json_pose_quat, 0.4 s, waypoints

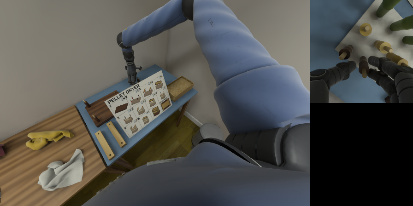R 871 -89 849, -1 0 -100, -89 46 1, 23, tips 0 -23 176, 15 23 178, -15 23 178. Base. Camera 128 -29 1481, 57 -20 -80, -33 -94 0
{"arm": {"position": [0.871, -0.089, 0.849], "rotation": [0.002, 0.517, -0.856, -0.002], "gripper": 0.023, "thumb": [0.000, -0.023, 0.176], "index": [0.015, 0.023, 0.178], "middle": [-0.015, 0.023, 0.178]}, "base": [0.000, 0.000, 0.000]}

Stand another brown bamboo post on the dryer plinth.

{"arm": {"position": [0.871, -0.088, 0.850], "gripper": 0.010, "thumb": [0.000, -0.015, 0.176], "index": [0.015, 0.018, 0.178], "middle": [-0.015, 0.017, 0.178]}}
